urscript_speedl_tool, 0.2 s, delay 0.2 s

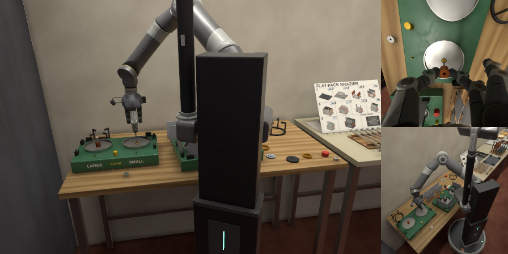R -293 500 1324, -1 100 3, -21 -3 98, 17, tips 0 -21 176, 30 97 176, 0 18 178, -30 95 176. Base. Camera 656, -1 36 93, 100 3 0

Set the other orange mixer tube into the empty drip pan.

speedl(in_tool([0.000, -0.003, 0.068, 0.00, 0.00, 0.00]), a=5)
rq_move(252)
set_thumb([0.000, 0.000, 0.000])
set_index([0.000, 0.000, 0.000])
set_middle([0.000, 0.000, 0.000])
set_ring([0.000, 0.000, 0.000])
set_base([0.000, 0.000, 0.00])
